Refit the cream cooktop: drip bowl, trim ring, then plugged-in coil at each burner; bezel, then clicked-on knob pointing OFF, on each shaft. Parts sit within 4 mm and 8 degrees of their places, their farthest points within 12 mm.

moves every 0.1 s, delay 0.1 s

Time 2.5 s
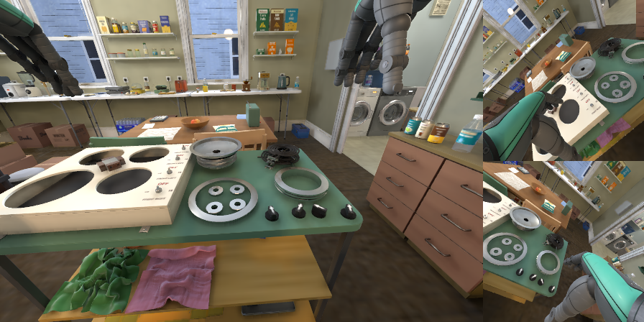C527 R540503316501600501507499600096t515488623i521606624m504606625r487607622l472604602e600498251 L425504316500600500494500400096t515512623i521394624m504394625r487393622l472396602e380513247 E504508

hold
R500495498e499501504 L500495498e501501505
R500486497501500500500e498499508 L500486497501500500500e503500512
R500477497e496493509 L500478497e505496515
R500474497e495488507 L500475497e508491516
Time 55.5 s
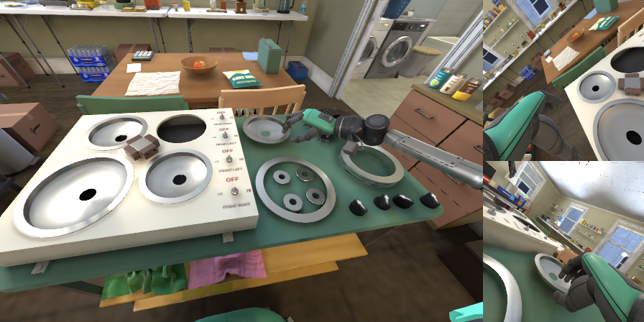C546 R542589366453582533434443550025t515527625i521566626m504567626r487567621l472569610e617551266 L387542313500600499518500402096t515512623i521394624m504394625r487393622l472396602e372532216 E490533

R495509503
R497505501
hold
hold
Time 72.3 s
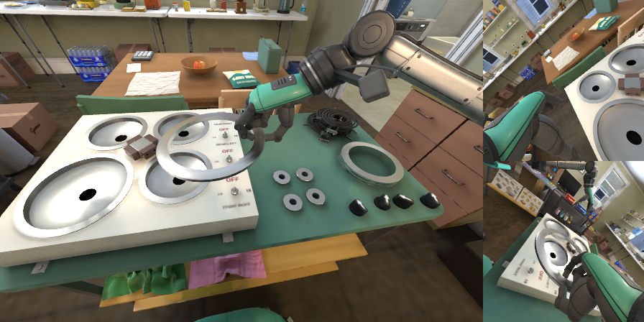C546 R507558321487599502401487502006t518533605i519562608m506545563r490543556l478541551e607536283 L387543313500600499518499402096t515512623i521394624m504394625r487393622l472396602e372532216 E490533

R448503490501503501500
R448504489501504502500
R449506488501504502500e466497521
R450507487501503502500t502515495i503480486e464496519
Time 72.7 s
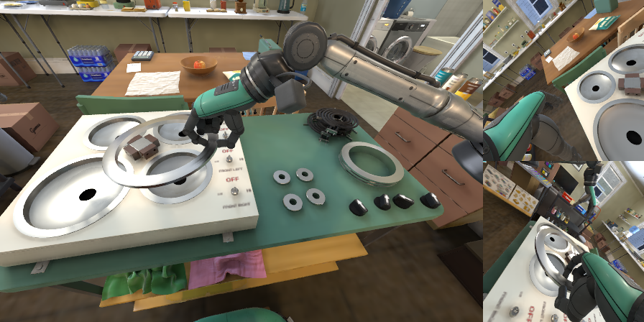C546 R484559317486599503401486507006t518533605i519562608m506545563r490543556l478541551e593537294 L387542313500600499518500402096t515512623i521394624m504394625r487393622l472396602e372532216 E490533

R450508486501503501500e461497518
R450509485500504501500e458499516
R451511484500504502500e457500512
R452512484501503502500
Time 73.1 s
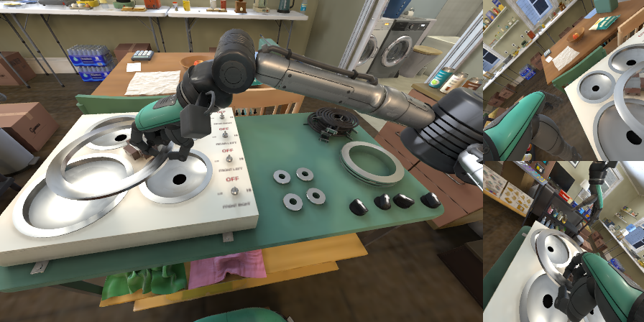C546 R461563310485599504402485512006t518532605i518562608m506545563r490543556l478541551e575535302 L387542313500600499518499402096t515512623i521394624m504394625r487393622l472396602e372532216 E490533

R457513484501503502500
R464514486501503501500
R475512491501502501500
R485511495
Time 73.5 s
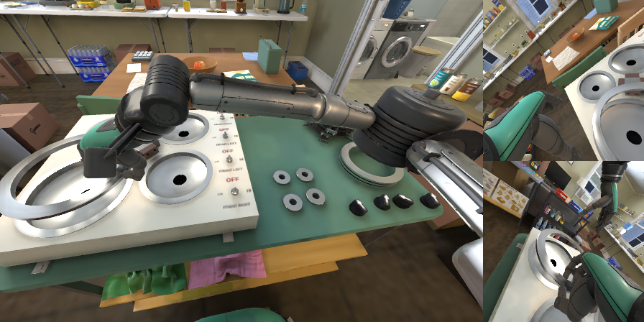C546 R442568303484599506403483516006t518532606i518562608m506545563r490543556l478541551e558536305 L387543313500600499518499402096t515512623i521394624m504394625r487393622l472396602e372532216 E490533

R494506498500501501500
hold
R501500500
hold
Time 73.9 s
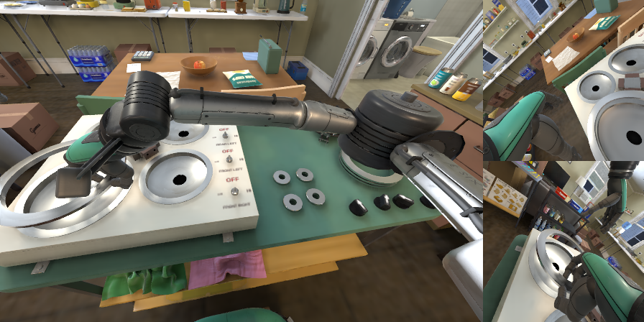C546 R438571302483598506403483517006t518532606i518561608m506545563r490543556l478541551e554538305 L387543313500600499518500402096t515512623i521394624m504394625r487393622l472396602e372532216 E490533

R500501500t502514496i504482487
R499506500501500499500t501512497i503483488
R498513501502500497500t501511497i503484489
R498518501501500497500
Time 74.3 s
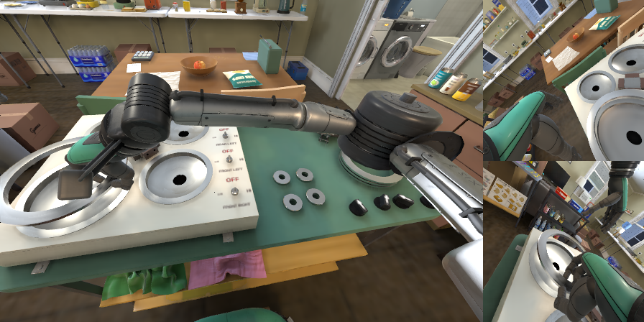C546 R438573302484598507403483517006t518532606i518561608m506545563r490543556l478541551e553538305 L387543313500600499518500402096t515512623i521394624m504394625r487393622l472396602e372532216 E490533

R498518500500500497500t501511496i502485489
R499514500500500496500t502511497e493499500
R500510501500500494500t503510497i500486489
R500507500499500493500i503486490
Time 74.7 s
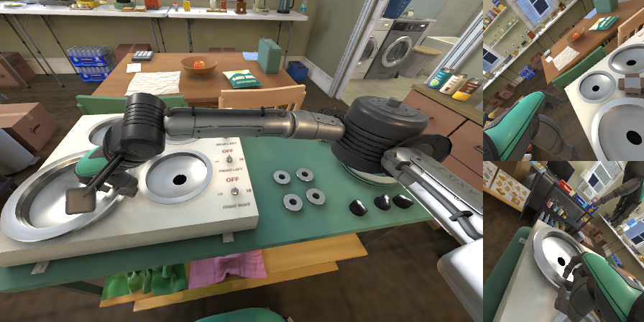C546 R438580302490599507402489517007t518531607i518561608m506545563r490543556l478541551e550539305 L387543313500600499518499402096t515512623i521394624m504394625r487393622l472396602e372532216 E490533

R501506499498500493500
R501504499t500511496i503487491
Rt499511496
hold
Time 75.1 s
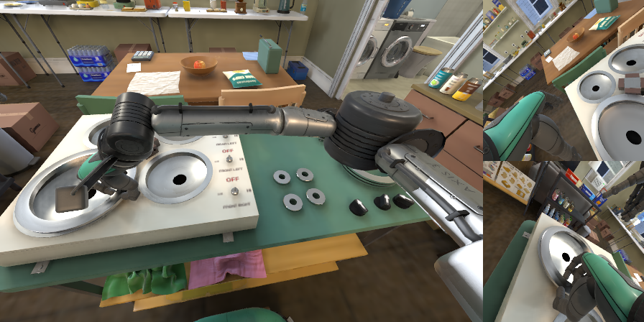C546 R438583302499600506401498517007t520530608i518560607m506545563r490543556l478541551e547538305 L387542313500600500518500402096t515512623i521394624m504394625r487393622l472396602e372532216 E490533

hold
R498500497
R497500494
hold
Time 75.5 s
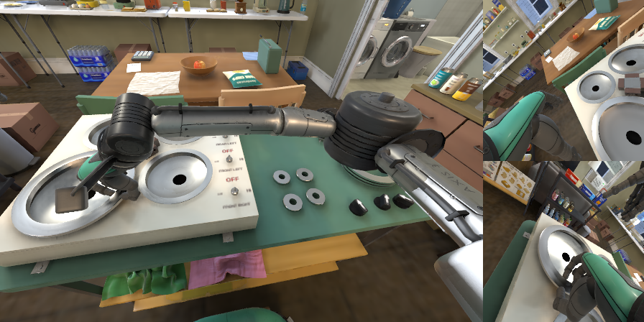C546 R438583302499600506401498517008t519530608i519560607m506545563r490543556l478541551e547538305 L387542313500600499518500402096t515512623i521394624m504394625r487393622l472396602e372532216 E490533

hold
hold
R500499501
R500499503
hold
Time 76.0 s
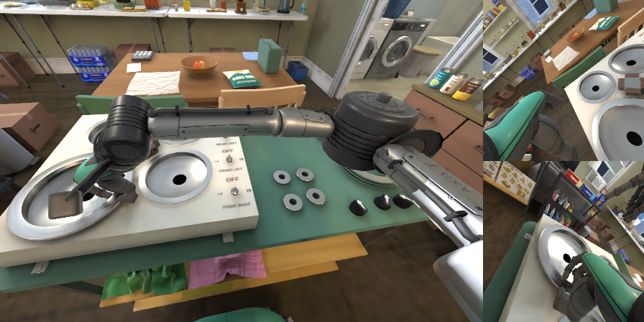C546 R437583301499600506401498517008t519530608i519560607m506545563r490543556l478541551e546538305 L387542313500600499518500402096t515512623i521394624m504394625r487393622l472396602e372532216 E490533

R501500501
hold
Ri502488492
Rt500509497i501491495
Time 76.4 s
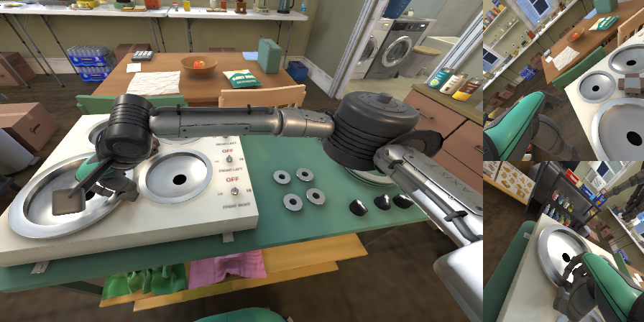C546 R437583302499600506401498517008t519530608i519561607m506545563r490543556l478541551e546538305 L387542313500600499518500402096t515512623i521394624m504394625r487393622l472396602e372532216 E490533

Rt500503499i500497498
R500500500500500499500t500499500i499500500
Rt500498500i499501500
Rt500497500i500502500
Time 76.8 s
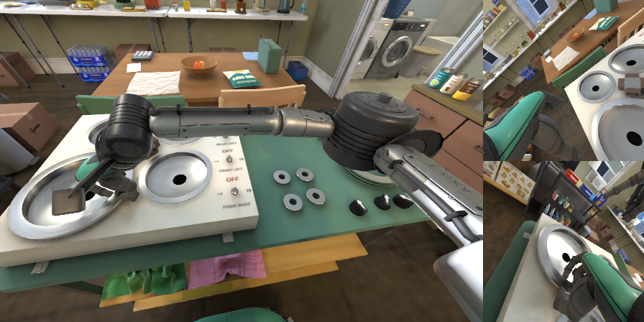C546 R437583302499600506401498517008t519530608i519562608m506545563r490543556l478541551e546538305 L387542313500600499518500402096t515512623i521394624m504394625r487393622l472396602e372532216 E490533

Rt500497500i500502499
Rt499494501i499506499m500500502r500499501l500499501
Rt498492500i498508500m500499506r500498504l501498503
Rl500498505
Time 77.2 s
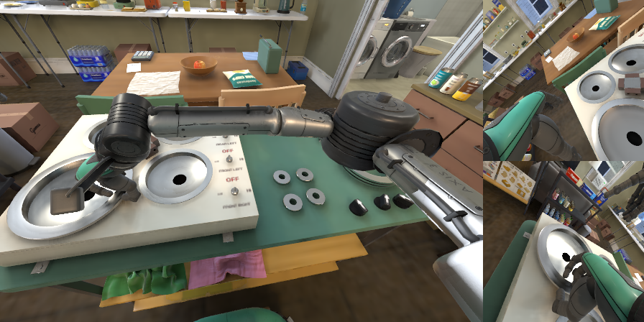C546 R437583302499600506401499517014t519526608i519565607m506545563r490543556l478541551e546538305 L387542313500600499518500402096t515512623i521394624m504394625r487393622l472396602e372532216 E490533

Rt498496499m500500506r500499507
R500498499t499500499m500500506
R501492499t500502499m500500505r500500504l501500502
R503485501t500503499r500500502
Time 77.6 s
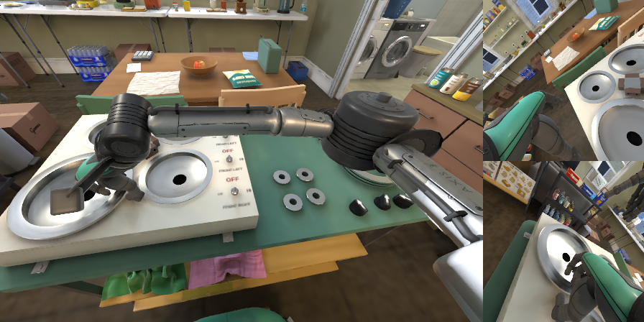C546 R437583302499600506401499517023t516520607i517571608m506544571r490541563l478539556e546538305 L387542313500600499518499402096t515512623i521394624m504394625r487393622l472396602e372532216 E490533

R513483505r500500502l501500502
R525483510t500501500m500500501l500500502
R538487515500499500500e538494501
R547492518e546497498
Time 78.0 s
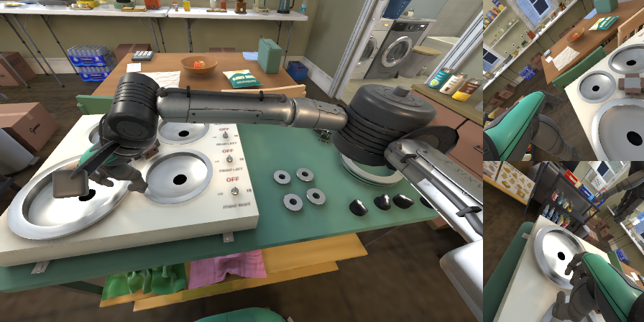C546 R443576304499600506401498517020t516522606i517571608m506544574r490541566l479539558e552536305 L387543313500600500518500402096t515512623i521394624m504394625r487393622l472396602e372532216 E490533

R551495519l500500501e549501494
R552497518499499500500e549502490
R552500517e548503487
R552500518499498499500e546504484
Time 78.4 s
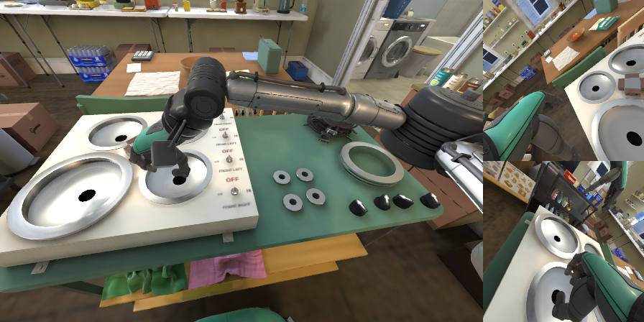C546 R464574312499600506401498516020t516522606i517571608m506544574r490541566l478539560e573535303 L387543313500600500518500402096t515512623i521394624m504394625r487393622l472396602e372532216 E490533

R553501518e545504480
R553502517e542502477
R553503515500499500500e539502475
R552503515e536502474
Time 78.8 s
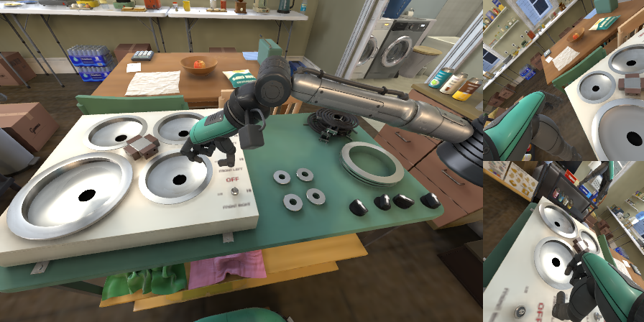C546 R487574319499600505401498514020t516522606i517571608m506544574r490541566l478539560e592537294 L387543313500600500518500402096t515512623i521394624m504394625r487393622l472396602e372532216 E490533

R552503515499499499500e533501473
R553503515499499499500
R553503514
R553504513500499499500
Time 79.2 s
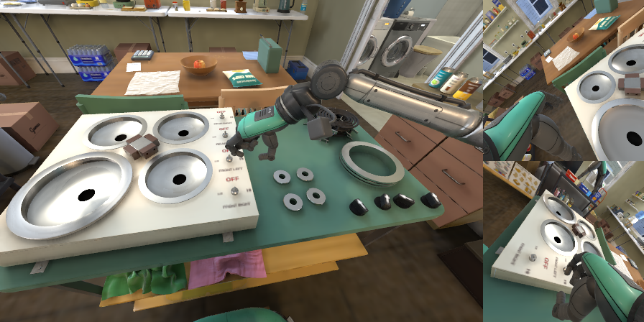C546 R511575326499600505401498513020t516522606i517571608m506544574r490541566l478539560e608537282 L387542313500600500518500402096t515512623i521394624m504394625r487393622l472396602e372532216 E490533

R553504513500498499500
R553505512
R553505512499499500500
R553505511499499500500
